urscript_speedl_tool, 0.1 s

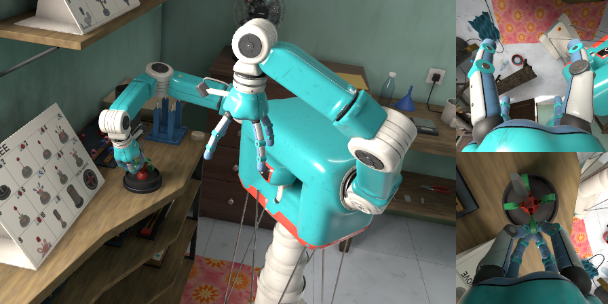R -224 776 1203, 19 92 33, 22 29 -93, 1, tips 0 -6 123, 10 0 123, 0 8 124, -7 0 123. L 69 419 759, 0 100 0, -52 0 86, 126, tips 0 73 123, 73 0 123, 0 -73 123, -73 0 123. Base. Camera 1679, 5 49 87, 99 -10 0

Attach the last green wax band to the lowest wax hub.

speedl(in_tool([-0.002, -0.004, 0.011, 0.00, 0.00, 0.00]), a=5) # right
rq_move(255) # right
set_thumb([0.000, 0.000, 0.000]) # right
set_index([0.000, 0.000, 0.000]) # right
set_middle([0.000, 0.000, 0.000]) # right
set_ring([0.000, 0.000, 0.000]) # right
speedl(in_tool([0.000, 0.000, 0.000, 0.00, 0.00, 0.00]), a=5) # left
rq_move(0) # left
set_thumb([0.000, 0.000, 0.000]) # left
set_index([0.000, 0.000, 0.000]) # left
set_middle([0.000, 0.000, 0.000]) # left
set_ring([0.000, 0.000, 0.000]) # left
set_base([0.000, 0.000, 0.00])
